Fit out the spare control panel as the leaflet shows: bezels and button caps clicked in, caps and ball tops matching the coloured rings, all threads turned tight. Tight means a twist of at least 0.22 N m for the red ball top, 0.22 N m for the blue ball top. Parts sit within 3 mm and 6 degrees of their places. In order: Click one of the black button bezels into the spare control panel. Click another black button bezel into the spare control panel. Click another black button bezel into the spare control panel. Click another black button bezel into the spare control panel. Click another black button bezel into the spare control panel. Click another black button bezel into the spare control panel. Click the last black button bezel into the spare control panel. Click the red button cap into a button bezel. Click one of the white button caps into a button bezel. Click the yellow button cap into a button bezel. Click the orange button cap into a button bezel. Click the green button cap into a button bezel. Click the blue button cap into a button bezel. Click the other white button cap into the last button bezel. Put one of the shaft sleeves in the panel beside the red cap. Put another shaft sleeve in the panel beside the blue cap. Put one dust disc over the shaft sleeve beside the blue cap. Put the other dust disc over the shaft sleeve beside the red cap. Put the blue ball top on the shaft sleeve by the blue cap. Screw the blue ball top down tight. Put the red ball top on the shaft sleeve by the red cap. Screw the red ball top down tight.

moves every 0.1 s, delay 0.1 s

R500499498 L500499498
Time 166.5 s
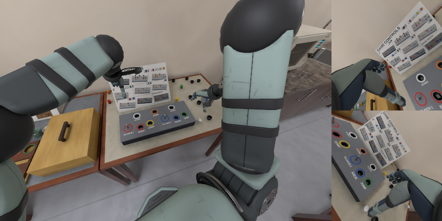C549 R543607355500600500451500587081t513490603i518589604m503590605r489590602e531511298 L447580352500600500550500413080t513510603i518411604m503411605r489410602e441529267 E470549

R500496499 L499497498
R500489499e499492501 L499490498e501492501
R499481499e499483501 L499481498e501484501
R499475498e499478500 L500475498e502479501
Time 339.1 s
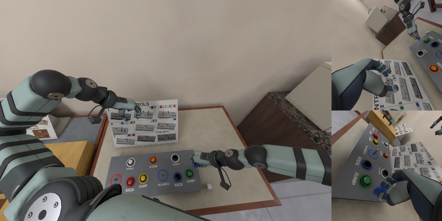C549 R532648288500600500408500540016t512524604i521552606m505553605r492536547e611560262 L461596323500600500409500459034t513484605i520438606m505438606r492466555e385566287 E516549

R454502476500488500500e467506540
R461506479500490500500
R472511485500492501500
R485510491500495501500
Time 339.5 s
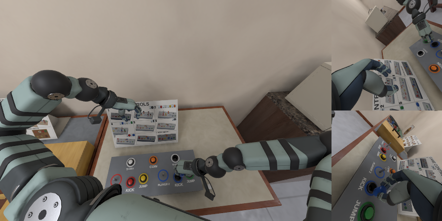C549 R516651280500600499404500526016t512524604i521552606m505553605r492536547e599563276 L462596323500600500409500459034t513484605i520438606m505438606r492466555e386566287 E516549

R495505496
hold
hold
hold
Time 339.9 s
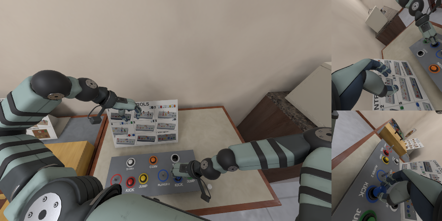C549 R514652279500600499403500525016t512524604i521552606m505553605r492536547e597565278 L461596323500600500409500460034t513484605i520438606m505438606r492466555e385566287 E516549

hold
hold
R502500499
hold
R501500499
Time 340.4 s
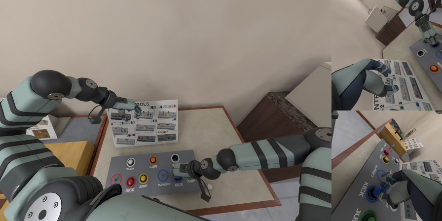C549 R515652279500600499403500525016t512524604i521552606m505553605r492536547e598565277 L461596323500600500409500459034t513484605i520438606m505438606r492466555e385566287 E516549

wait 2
R500500499
R500501500
R500503500
R501504499
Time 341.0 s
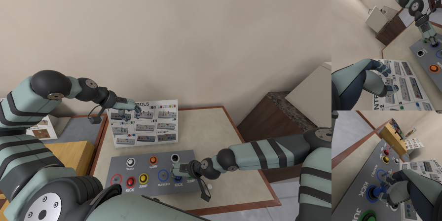C549 R514653279500600499403500525016t512524604i521552606m505553605r492536547e597565278 L461596323500600500409500459034t513484605i520438606m505438606r492466555e385566287 E516549

R501505499
R501506499
R500506499
R500505498
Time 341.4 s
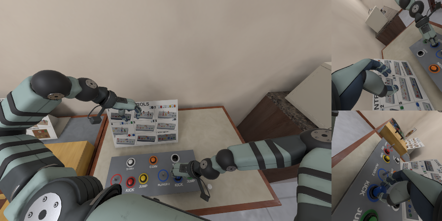C549 R514655279500600499403500525016t512524604i521552606m505553605r492536547e597568278 L461596323500600500409500459034t513484605i520438606m505438606r492466555e385566287 E516549

R501505498
R501505499
R501505499
R500505499t503518494i497490496
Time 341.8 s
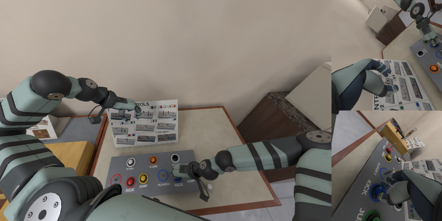C549 R514657279500600499403500525016t512524604i521552606m505553605r492536547e597570278 L461596323500600500409500459034t513484605i520438606m505438606r492466555e385566287 E516549

R500505499
hold
hold
hold
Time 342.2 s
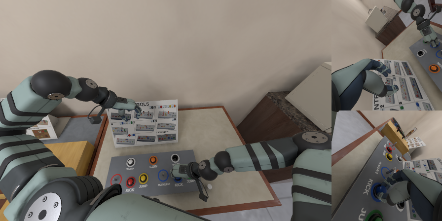C549 R514659279500600499403500525016t513524604i519552605m505553605r492536547e597571279 L461596323500600500409500459034t513484605i520438606m505438606r492466555e385566287 E516549

R501500499t501511497i500493498m500495498
Rt500502500i500499500m500499500
Rt500499500i500501500m500501500
hold
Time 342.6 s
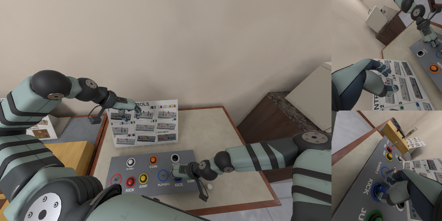C549 R514659279500600499403500525018t513522605i520552606m505553606r492536547e597571279 L461596323500600500409500459034t513484605i520438606m505438606r492466555e385566287 E516549

R501498499i499501500m500501500
R501495499t500499500i499501500m500501500
R501492499t500496500i499504500m500504500
R503490498t500492499i500510499m500510499r500499503
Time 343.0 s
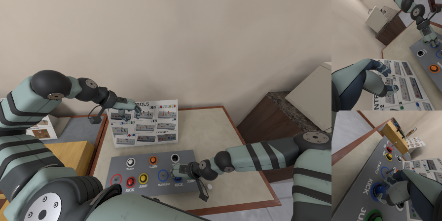C549 R515658279500600499403500525021t513521605i519554606m505555606r492536547e597569278 L461596323500600500409500459034t513484605i520438606m505438606r492466555e385566287 E516549

R511493496t500494500i501508500m500508500r500498505
R518498495t500498500i501505500m500504500r500498506
R515505495i501501500r500499505
R507509497
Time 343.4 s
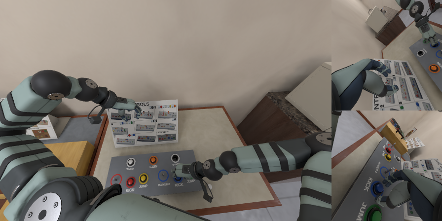C549 R520656278500600499403500525035t513515604i519563605m505563605r492534552e603568274 L462596323500600500409500459034t513484605i520438606m505438606r492466555e385566287 E516549

R502510499t500501500r500500502
R501509499
Rr500500501
R503508498500500498500
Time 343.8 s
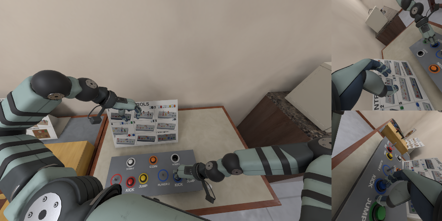C549 R520658278498600500403498525032t513516604i520560604m505560604r492534555e603570274 L462596323500600500409500460034t513484605i520438606m505438606r492466555e385567287 E516549

Rm500503501
Ri500503501
Rm501504502
Ri501503502
R503506499i501504502m501505502
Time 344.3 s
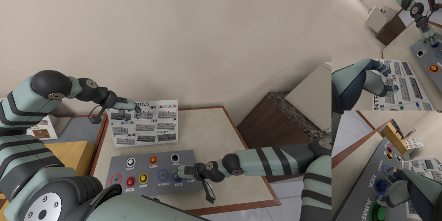C549 R520658278498600500403498525032t513516604i520561605m505560604r492534555e603570274 L461596324500600500409500459034t513484605i520438606m505438606r492466555e385567287 E516549

R503501498
R505496498i500504501m500505501
R518492496500496498500m500504501e513491485
R533489493500491499500i500500499m499500500e524486470
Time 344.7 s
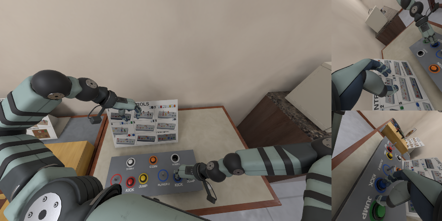C549 R523656277500600500403500523036t513516604i520565606m506566606r492534555e606568270 L462596323500600500409500459034t513484605i520438606m505438606r492466555e385566287 E516549

R542493491500489500500i500498499m500498499e528487462
R545499490500489500500m500497499
R545505490500489500500
R543509490500489500500
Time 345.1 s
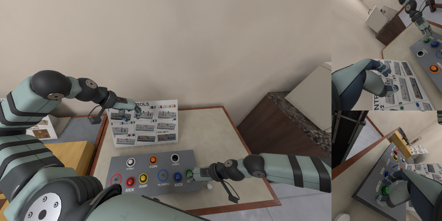C549 R541656274500600500400500507034t513516604i520563605m506563605r492534555e616564254 L461596323500600500409500460034t513484605i520438606m505438606r492466555e385567287 E516549

R539515489500490500500
R533520490500491500500
R521522492500492499500
R510520495500494499500
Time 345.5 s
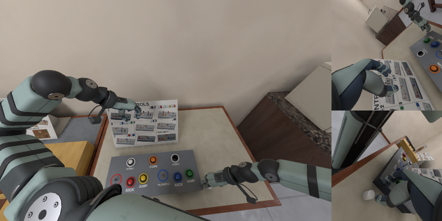C549 R555663270500600500400500493034t513516604i520563605m506563605r492534555e620566248 L461596323500600500409500459034t513484605i520438606m505438606r492466555e385567287 E516549

R503512498
R501504499500499500500
hold
hold
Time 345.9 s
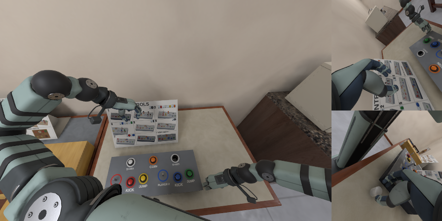C549 R556667269500600500401500490034t513516604i520563605m506563605r492534555e619567249 L461596323500600500409500460034t513484605i520438606m505438606r492466555e385566287 E516549

hold
hold
R499505500t500503500i500497500m500496500
R499510499t500504500i500495500m500495500
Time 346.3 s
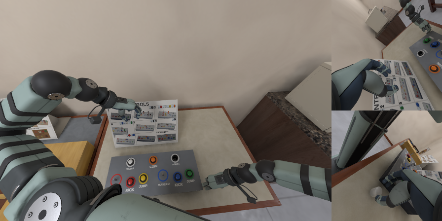C549 R556667270500600500401500490033t513517604i520562605m506562605r492534555e619567250 L461596323500600500409500459034t513484605i520438606m505438606r492466555e385567287 E516549

R499511499t500504500m500495500
R500508499t500504500i500495500m500495500
R500504499t500504500i500495500m500495500
R500503499500500499500t500504500i500495500m500495500
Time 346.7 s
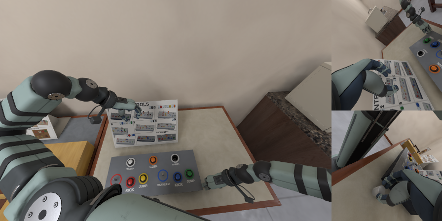C549 R556671270500600500401500490022t513521604i520556605m506555605r492534555e618569251 L461596323500600500409500460034t513484605i520438606m505438606r492466555e385567287 E516549

R499501499t500504500i500495500m500495500
Rt500499500i500495500m500501500
Rt500505499i499498499m500498499
Rt501512497i499496499m499495498r500500498
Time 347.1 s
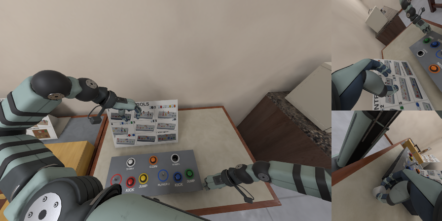C549 R556671270500600500401500490019t513521605i520552606m506553605r492534555e618570252 L461596323500600500409500459034t513484605i520438606m505438606r492466555e385567287 E516549

Rt501518495i499495498m499493497
Rt501514496i499495498m500494498r500500497
Ri499493498m500493498
Rr500500498
Rr500500498
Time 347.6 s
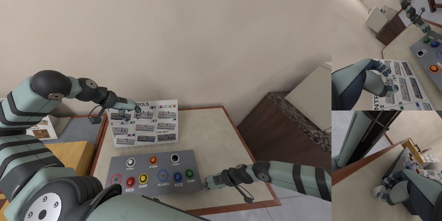C549 R556671270500600500401500490017t513523604i520553605m505552605r492534551e618570252 L461596323500600500409500460034t513484605i520438606m505438606r492466555e385567287 E516549

hold
Rr500500498
hold
Rr500500498
hold
R499494499500501500500e501500496
R499484501500502500500r500501499e503494491
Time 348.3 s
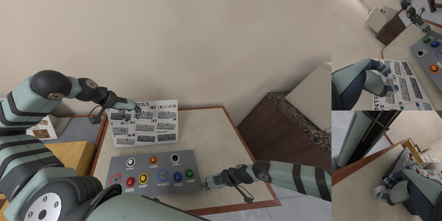C549 R555670269500600500400500490017t513523604i520553605m505552606r492534549e619569251 L461596323500600500409500459034t513484605i520438606m505438606r492466555e385566287 E516549

R496472507500504500500
R489463517500506500500
R480463525500508500500
R471469530500508500500m500493497r500501499
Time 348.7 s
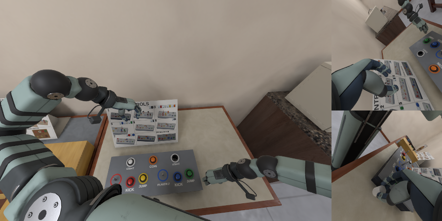C549 R551656277500600500400500499017t513523604i520553605m505552606r492535548e618562250 L461596323500600500409500459034t513484605i520438606m505438606r492466555e385566287 E516549

R465478532500508500500
R460485532500508500500
R457490530500508500500e475500538
R455494528500508501500e471504538
